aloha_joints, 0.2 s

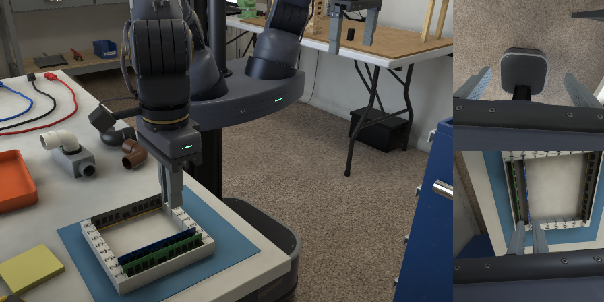R joints 26 39 -9 64 -12 67 67, 505 -519 112, 0 0 -100, -100 10 0, 10. L joints -37 35 -1 80 -16 78 41, 445 -14 254, 0 0 -100, 0 -100 0, 110. Torso joints 491. Camera 963 -794 460, -68 57 -46, 64 77 0
[-0.641, 0.603, -0.012, 1.397, -0.279, 1.361, 0.719, 1.00, 0.453, 0.680, -0.161, 1.111, -0.208, 1.169, 1.164, 0.09, 0.491]

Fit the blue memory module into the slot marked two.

done
